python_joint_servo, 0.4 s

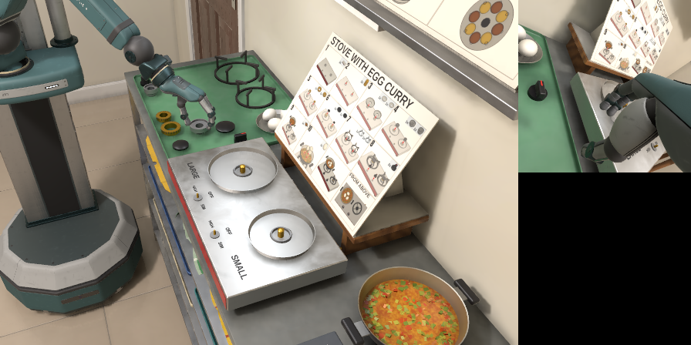R joints -42 33 99 0 0, 537 454 118, 15 13 -98, 72 66 20, 57, tips 15 11 125, 21 83 125, 4 83 125. Torso joints 611. Base. Camera 1669 165 887, -72 29 -63, 38 93 0
arm.servo_j([-0.738, 0.580, 1.719, -0.002, -0.002])
arm.gripper.move(0.057)
arm.move_thumb(0.015, 0.011, 0.125)
arm.move_index(0.021, 0.083, 0.125)
arm.move_middle(0.004, 0.083, 0.125)
torso.move(0.611)
base.move(0.000, 0.000, 0.000)

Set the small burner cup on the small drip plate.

arm.servo_j([-0.838, 0.426, 1.983, -0.045, 0.002])
arm.gripper.move(0.058)
arm.move_thumb(0.015, 0.010, 0.125)
